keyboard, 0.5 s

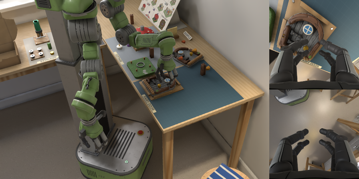R -239 1027 806, 0 100 0, 81 0 -58, 29, tips 18 -22 146, 18 23 147, -18 23 146, -18 -23 146. L 94 1086 1268, 0 100 0, 79 0 -61, 31, tips 19 23 147, 18 -23 146, -18 -23 147, -18 23 147. Base. Camera 1915, -5 67 74, 100 7 0

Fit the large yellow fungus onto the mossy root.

L> d61 w67 q49
